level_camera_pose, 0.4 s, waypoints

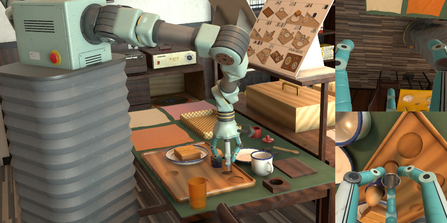R 164 643 1454, 0 100 1, -89 0 -46, 29, tips 0 -22 146, 19 10 146, -20 12 146. L -404 218 2016, 0 100 0, 79 0 -61, 142, tips 0 82 147, 71 -41 147, -71 -41 147. Base. Camera 702, -2 30 95, 100 6 0
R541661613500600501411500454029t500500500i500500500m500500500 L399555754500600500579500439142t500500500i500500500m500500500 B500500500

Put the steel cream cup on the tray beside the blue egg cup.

R541664613500600501411501454014t500507497i490495496m510493496
